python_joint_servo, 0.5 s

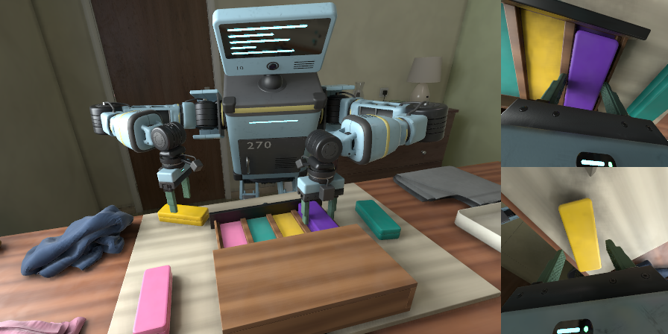R joints 139 73 -108 135 -87 86 -16, 370 -309 883, -1 0 -100, 97 -24 -1, 76. L joints 124 29 -96 109 -88 85 -88, 462 94 865, -1 0 -100, -21 98 0, 65. Torso joints 353. Base. Camera 1052 -84 1277, -92 -1 -39, 1 100 -5
right.servo_j([2.419, 1.275, -1.887, 2.350, -1.515, 1.498, -0.272])
right.gripper.move(0.076)
left.servo_j([2.167, 0.512, -1.670, 1.904, -1.542, 1.490, -1.543])
left.gripper.move(0.065)
torso.move(0.353)
base.move(0.000, 0.000, 0.000)

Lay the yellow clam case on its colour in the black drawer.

right.servo_j([2.420, 1.270, -1.948, 2.360, -1.565, 1.451, -0.249])
left.servo_j([2.200, 0.514, -1.641, 1.903, -1.500, 1.523, -1.545])
